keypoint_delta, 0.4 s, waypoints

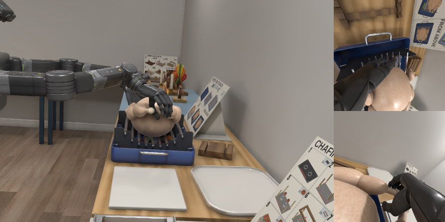R 10 309 1343, 34 92 -18, 77 -38 -50, 36, tips 15 22 124, 21 72 125, 4 72 125, -13 73 121, -27 75 109. L -58 315 1616, 65 2 -76, -15 -98 -16, 36, tips 69 -88 86, 32 -133 106, 5 -144 111, -21 -135 107, -47 -114 93. Base. Camera 1349, 2 21 98, 100 -8 0

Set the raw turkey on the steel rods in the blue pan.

R499475499498502504506498500t500500500i500500500m500500500r500500500l500500500 L490481510500502501500494499t500500500i500500500m500500500r500500500l500500500 B500501500
